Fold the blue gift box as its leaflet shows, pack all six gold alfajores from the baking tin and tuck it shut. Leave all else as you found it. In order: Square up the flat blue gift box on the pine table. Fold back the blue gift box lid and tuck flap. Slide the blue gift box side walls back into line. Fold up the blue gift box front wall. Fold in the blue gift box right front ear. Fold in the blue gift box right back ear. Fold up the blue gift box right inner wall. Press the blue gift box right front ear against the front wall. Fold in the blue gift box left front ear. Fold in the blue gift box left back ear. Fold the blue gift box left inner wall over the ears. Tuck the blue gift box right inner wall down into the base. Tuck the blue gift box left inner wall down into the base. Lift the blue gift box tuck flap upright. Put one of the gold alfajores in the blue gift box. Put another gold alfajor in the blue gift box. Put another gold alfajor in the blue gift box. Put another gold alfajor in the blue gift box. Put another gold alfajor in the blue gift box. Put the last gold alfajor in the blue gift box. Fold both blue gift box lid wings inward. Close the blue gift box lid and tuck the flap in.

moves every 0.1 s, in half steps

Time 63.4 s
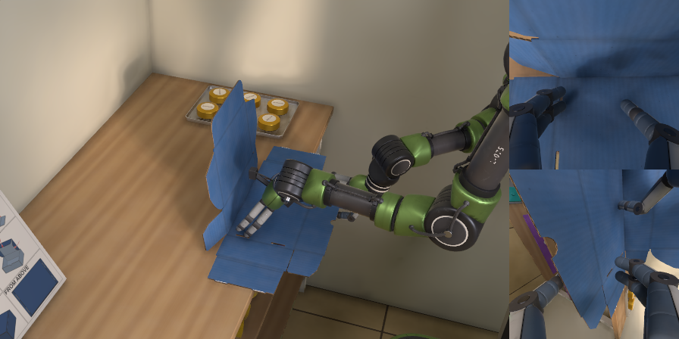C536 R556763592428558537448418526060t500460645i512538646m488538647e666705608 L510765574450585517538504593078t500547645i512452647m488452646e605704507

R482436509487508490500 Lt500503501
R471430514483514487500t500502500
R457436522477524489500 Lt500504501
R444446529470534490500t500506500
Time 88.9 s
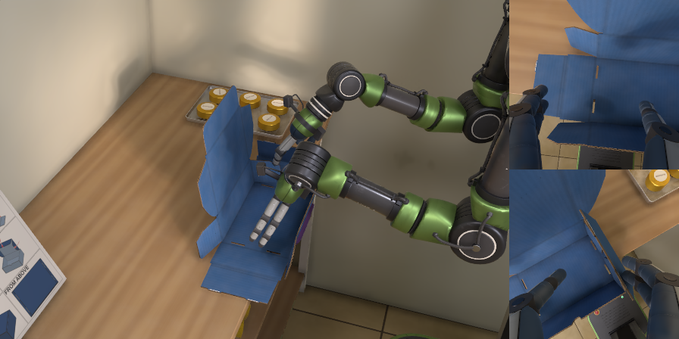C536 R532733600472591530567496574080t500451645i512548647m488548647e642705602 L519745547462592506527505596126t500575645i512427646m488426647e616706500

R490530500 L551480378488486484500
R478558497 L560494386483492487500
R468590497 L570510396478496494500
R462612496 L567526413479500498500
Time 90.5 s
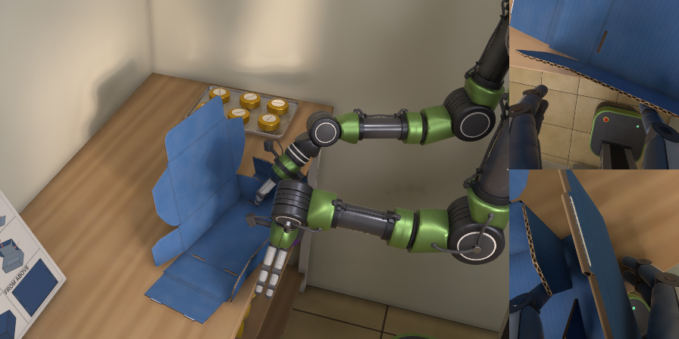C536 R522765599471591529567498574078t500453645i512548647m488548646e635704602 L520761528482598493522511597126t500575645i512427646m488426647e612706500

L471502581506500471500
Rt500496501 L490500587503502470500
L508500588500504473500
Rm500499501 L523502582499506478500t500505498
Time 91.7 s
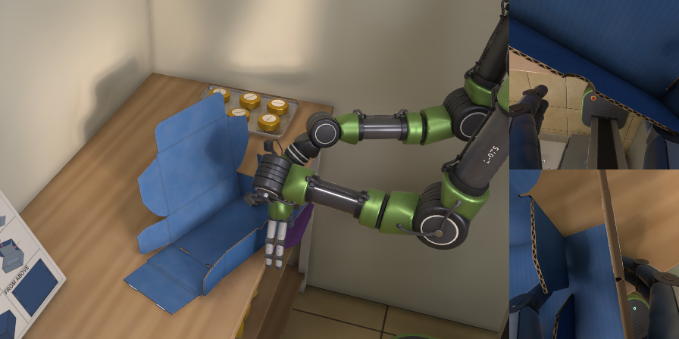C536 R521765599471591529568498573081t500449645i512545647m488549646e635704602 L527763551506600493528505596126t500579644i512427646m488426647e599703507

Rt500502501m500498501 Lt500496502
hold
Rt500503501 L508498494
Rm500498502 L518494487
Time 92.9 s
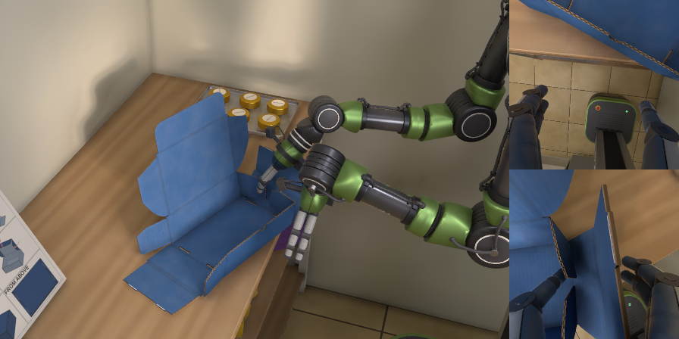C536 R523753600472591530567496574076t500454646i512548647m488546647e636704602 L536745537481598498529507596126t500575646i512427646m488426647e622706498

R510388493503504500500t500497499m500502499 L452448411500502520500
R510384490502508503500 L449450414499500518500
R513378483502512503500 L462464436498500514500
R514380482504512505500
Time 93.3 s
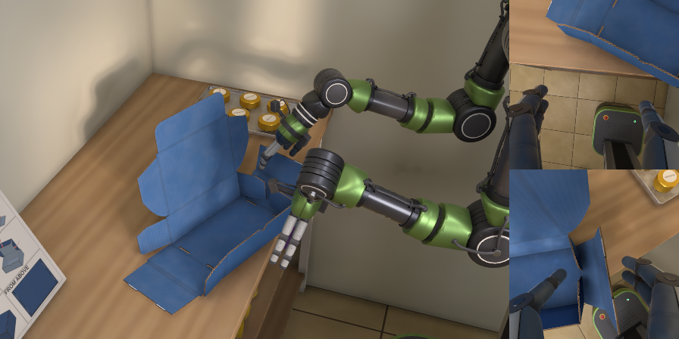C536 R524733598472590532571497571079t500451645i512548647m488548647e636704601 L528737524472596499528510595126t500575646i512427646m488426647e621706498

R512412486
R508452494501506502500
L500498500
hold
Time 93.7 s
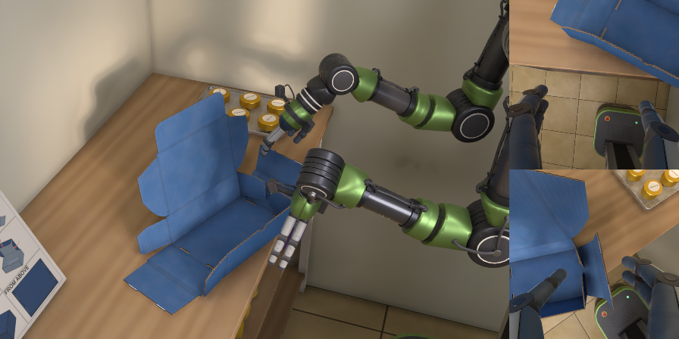C536 R525725596472590534573497568080t500451645i512548647m488548647e634704601 L527737523471596498528510595126t500575646i512427646m488426647e621706498

hold
hold
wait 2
R504498499 L504498502
hold
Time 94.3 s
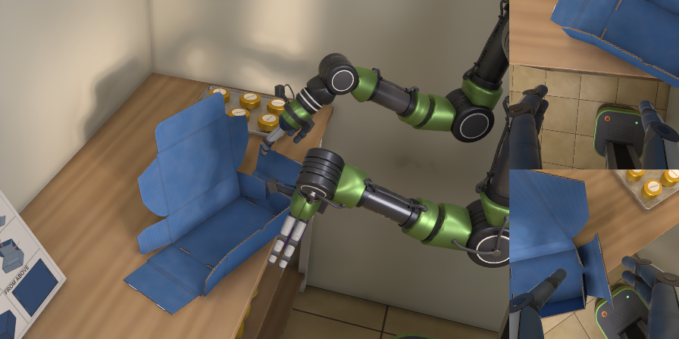C536 R525725596472590534573497568080t500451645i512548647m488548647e634704601 L527737523471596498528510595126t500575646i512427646m488426647e621706498

R504498499
hold
hold
R477502462499504498500
R450506422499510498500
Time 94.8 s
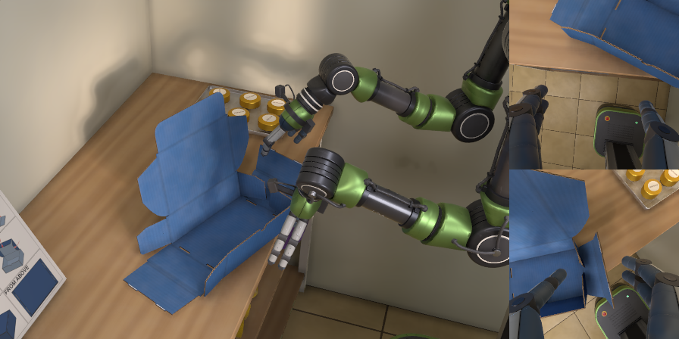C536 R525725595473590534573497568080t500451645i512548647m488548647e633704600 L528737523471596498528510595126t500575646i512427646m488426647e621706498

R430510392498514497500
R426514386498516497500
R433530403498514497500
R444550424499510498500
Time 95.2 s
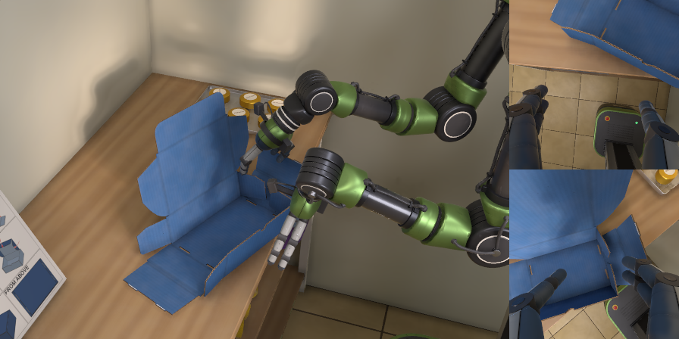C536 R512728577478591535579495561080t500451645i512548647m488548647e619699593 L527737523471596498528510595126t500575646i512427646m488426647e621706498

R462582459497506500500
R475608486
R482628509
R483632517
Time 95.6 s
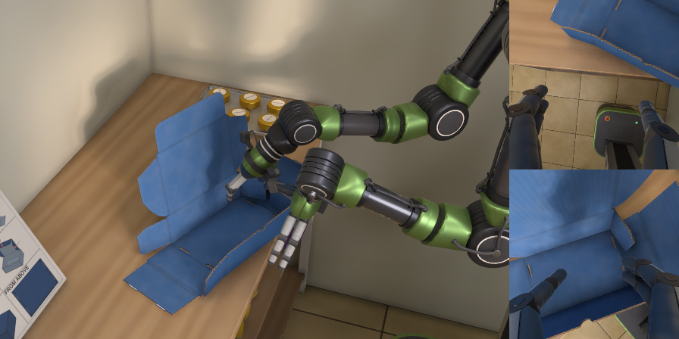C536 R506744572480591535581495559080t500451645i512548647m488548647e614696590 L527737523471596498528510595126t500575646i512427646m488426647e621706498

R486622518
R491602514
R496576511
R500550507
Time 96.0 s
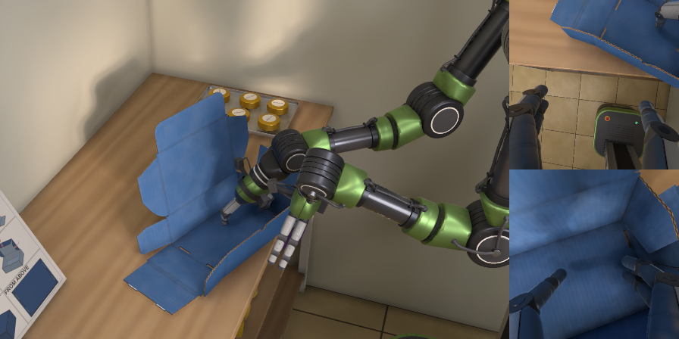C536 R504762574480591535581495559080t500451645i512548647m488548647e611695590 L527737523471596498528510595126t500575646i512427646m488426647e621706498

R502526503 L503498500
hold
hold
R505510504m500498501
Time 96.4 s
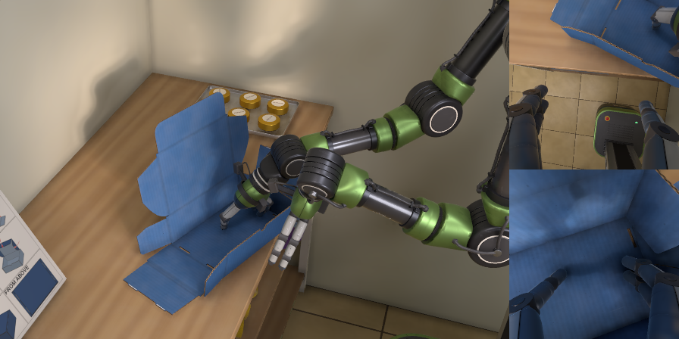C536 R503764574479591535581496559080t500451645i512548647m488549646e610694590 L528737523471596498528510595126t500575646i512427646m488426647e621706498

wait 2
R506510505502500499500
R509512508503498498500m500497501
R516512518503494498500t500499501
R524512529500488497500m500497501
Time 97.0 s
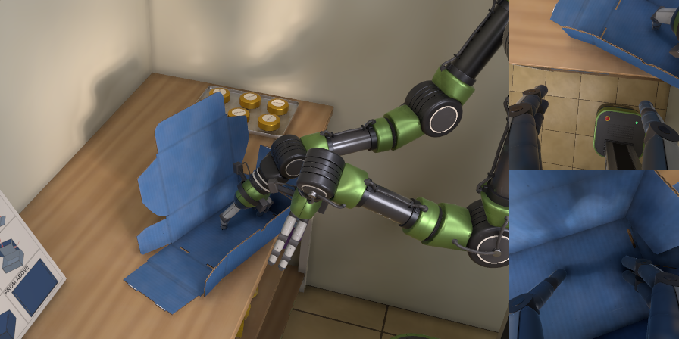C536 R504764575479591536580495560081t500450645i512548647m488548647e610694590 L528737523471596498528510595126t500575646i512427646m488426647e621706498

R534512539500484497500
R539512546500480497500
R541512549502480499500t500504500m500504501
R541512549502480499500t500505500m500506500
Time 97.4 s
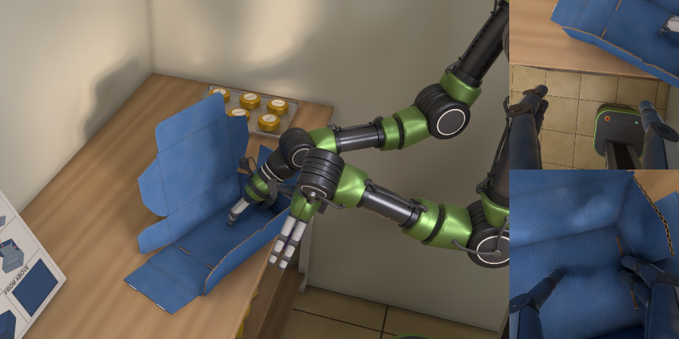C536 R508764580476591533573495568080t500448646i512548647m488542647e617698594 L527737523471596498528510595126t500575646i512427646m488426647e621706498

R540512547502480499500t500505500m500508500
R540512547500480497500t500505500m500509500
R540512547500480497500m500509500
R540512547500480497500t500505500m500508500
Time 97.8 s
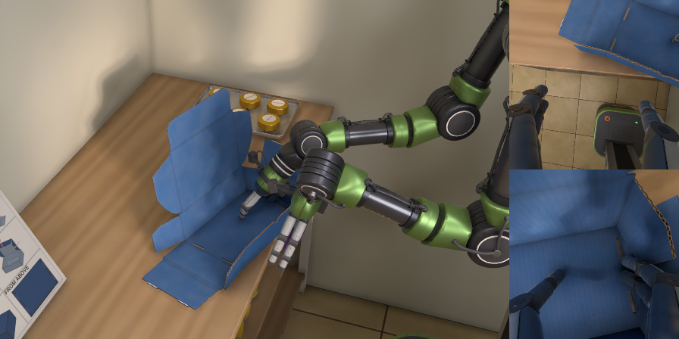C536 R513764588472591530565495576079t500450645i512548647m488545646e625701598 L527737523471596498528510595126t500575646i512427646m488426647e621706498

R540512547500480497500
R540512547503480498500m500508501
R539512546503480498500
R538512544500480497500t500503501
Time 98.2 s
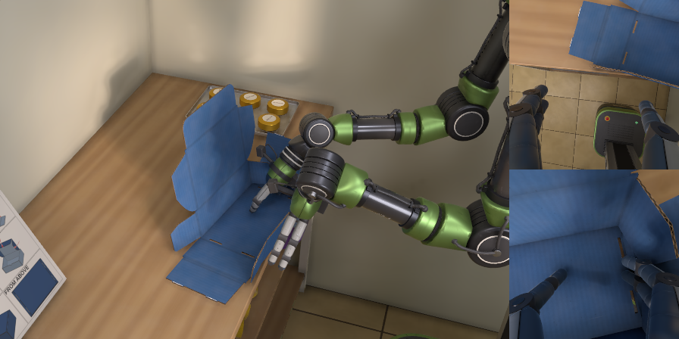C536 R519764595469591527556494582078t500452645i512548647m488547647e632703601 L528737523471596498528510595126t500575646i512427646m488426647e621706498

R531512532500486497500t500502501m500507500
hold
Rt500501501
R509512506
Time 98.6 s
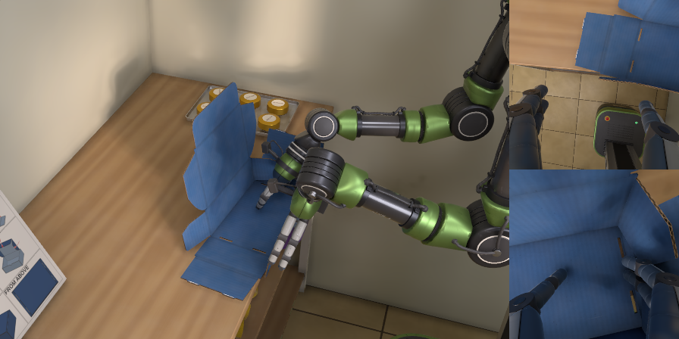C536 R521764598467591525551495586081t500451646i512548647m488552647e635704603 L528737523471596498528510595126t500575646i512427646m488426647e621706498

Rm500502499
Rt500502500m500501500
hold
Rm500499500
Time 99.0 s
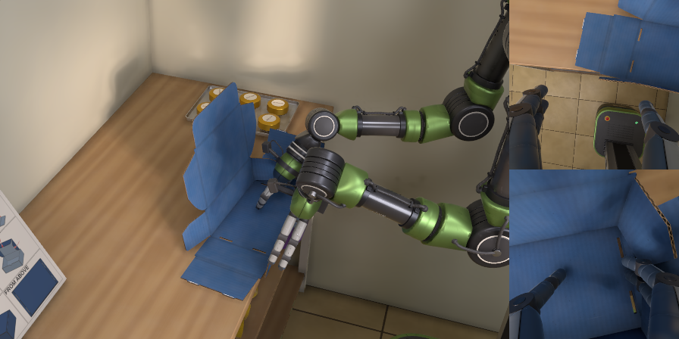C536 R521764598467591525552495586082t500451646i512548647m488552647e635704603 L528737523471596498528510595126t500575646i512427646m488426647e621706498

Rm500498500
R506508501 L486500495498498501500
R506500498m500497500 L448502484495494506500
R502494493m500496500 L411506471493490510500
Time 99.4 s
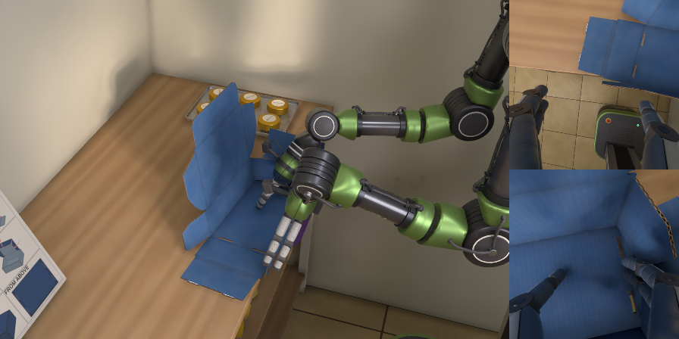C536 R522764598467591525552495586081t500451646i512548647m488550647e635704603 L523737521470595496526512596126t500575646i512427646m488426647e619706498

R500488487499504498500 L389508465491488514500
R494486482498510501500 L383508460489488516500
R492488476494516505500t500499500 L381508461489488516500
R491494474494520505500 L383510462489488516500
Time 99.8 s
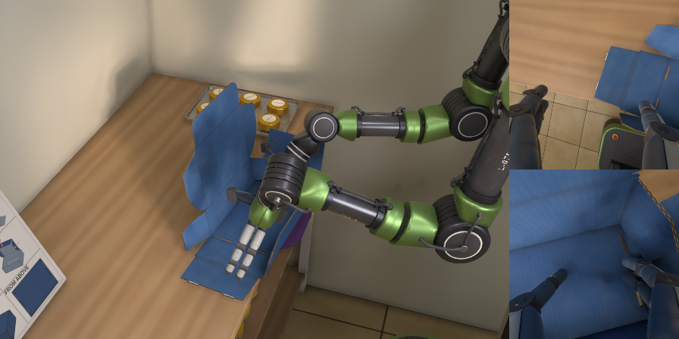C536 R521763595468591525557497582078t500452646i512548647m488548647e634704602 L502739515463592488518520596126t500575646i512427646m488426647e605705499

R495500479494516505500t500498500 L383514470491488514500
R496504488495512504500 L385526483491490512500
R500508493 L390542502493494510500
R500512497 L398558520495496506500
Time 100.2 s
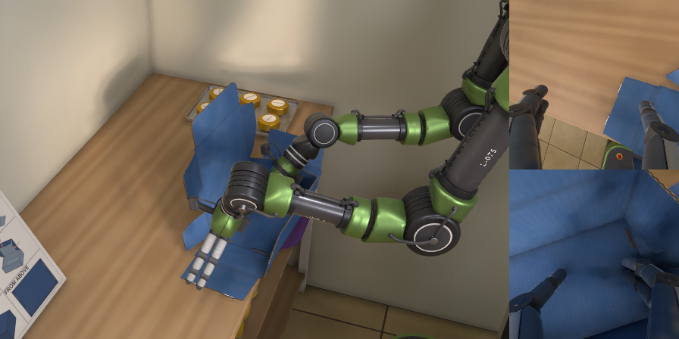C536 R520764593468592525562500578080t500451646i512548647m488548647e634704601 L482744512458589482512525596126t500575646i512427646m488426647e591701500

R502512499 L405570536
R503512500 L420574539
R504512502 L447572532
L474562519
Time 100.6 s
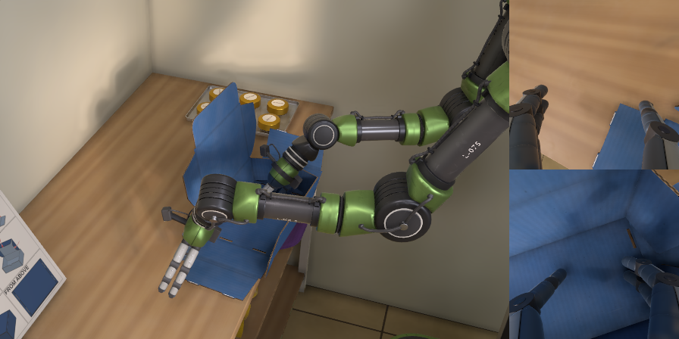C536 R519764593469591526562499578080t500451646i512548647m488550646e633704601 L469756517458588480511526596126t500575646i512427646m488426647e578696502

Rm500498501 L498550507
Rm500497502 L513536498
L524520492501498502500
L530508487501496502500
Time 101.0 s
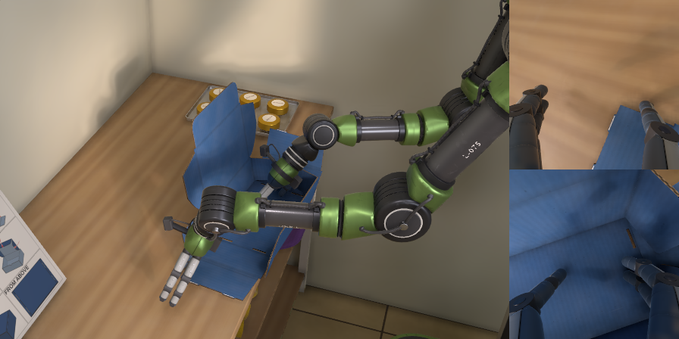C536 R519764593469591526563499578080t500451646i512548647m488549646e633704601 L471761517457588481510525596126t500576645i512427646m488426647e578696502

L534506485500494500500
L533504483497494500500t500499500
Rm500497502 L533504483496492498500
L533504483496492498500t500498500
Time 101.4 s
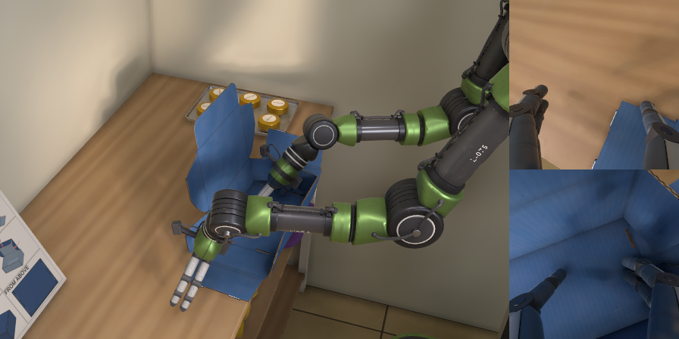C536 R519764593469591526563499578080t500451646i512548647m488550646e633704601 L476762514457588479505525597126t500577645i512427646m488426647e583698501

L533504483497492500500
Rm500495501 L533504483497492500500t500497501
L534504485497492500500
L529504486498492497500t500497502
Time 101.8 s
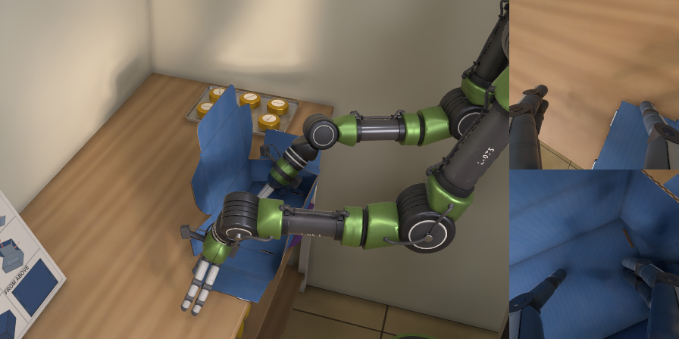C536 R520764593469592526563498578080t500451646i512548647m488549647e633704601 L480762512458588477500525597126t500576645i512427646m488426647e589700501

Rm500495501 L523504491t500497502
Lt500497502
Rm500494501 L508504497
Lt500496501
L504504499497502500500
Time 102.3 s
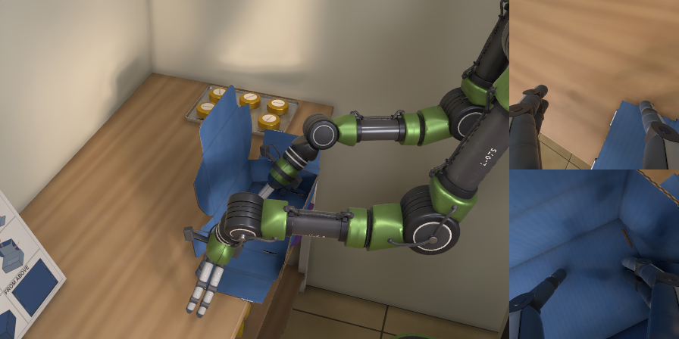C536 R520764593470592526563498578080t500451646i512548647m488549646e633704601 L482762511459588477499525597126t500576645i512427646m488426647e591701500

hold
Rm500494501 Lt500496502
L504502499
R501514502498498501500m500493501 L512474496498504497500t500497502
R501516502500498500500 L522438493498506497500
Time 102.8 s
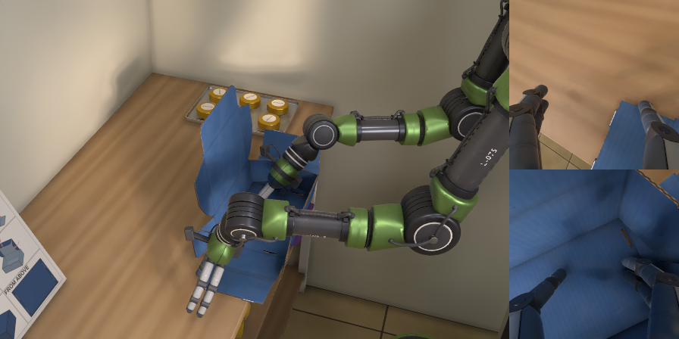C536 R520764593470592526563498578080t500451646i512548647m488549646e633704601 L483761511459588477499525597126t500574646i512427646m488426647e591701500

R501518502 L546416488499512496500
R503520500501500502500 L571416485502518493500t500502499
R504522502500500500500m500492502 L594430483504524492500
R504524502502498499500 L601438485506526491500
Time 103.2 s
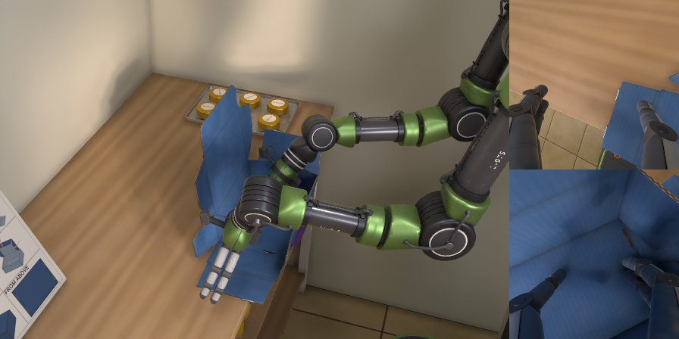C536 R519764592471591529563496578080t500451646i512548647m488550646e632703601 L493747508460590482509524597126t500574646i512427646m488426647e599704499

R504526502m500491502 L608456492503524490500
L610474501502520489500
Rt500499500m500490501 L614496513500518490500
L614514523500516490500
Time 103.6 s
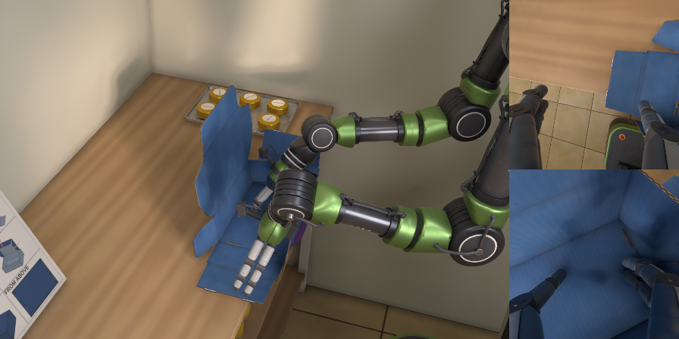C536 R519764592471591529563495578080t500452645i512548647m488550647e631703601 L511742508462592488523521595126t500575646i512427646m488426647e612706498

Rm500489501 L603534526498514491500
L583548525500510493500
L553566518499506496500
Rm500489501 L524578512
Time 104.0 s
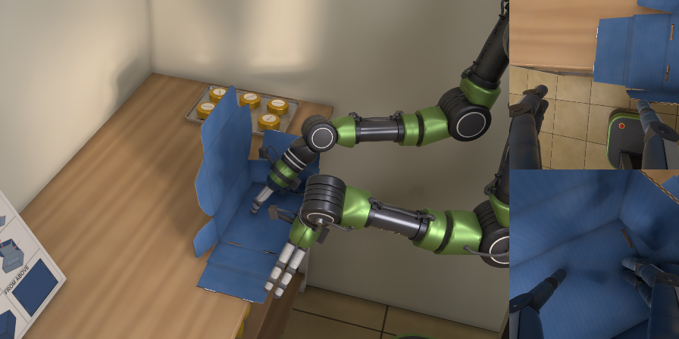C536 R519764592471591529563495578080t500451645i512548647m488550646e631703601 L527747511465593491530520593126t500571647i512427646m488426647e626706498

L493588508498500494500t500505498
Rt500498501m500489501 L462590509494496492500t500508497
Rt500496501m500498500 L425580520489490488500t500510496
R488516507501500494500m500506499 L490502507497498500500t500510496m500501500 B500500500
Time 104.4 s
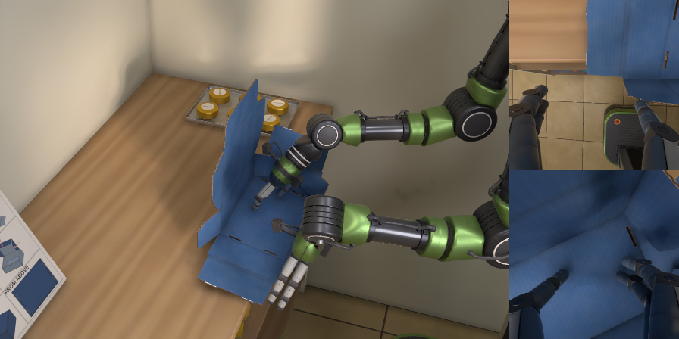C536 R520761591466590527563501578071t500455645i512548647m488539647e632703601 L528753510470595502537510592126t500571647i512427646m488426647e621706498

R486522508t500493501m500509499
Rt500493501 Lt500508497
Rt500499500m500505501
Rt500501500m500501501 L510498503
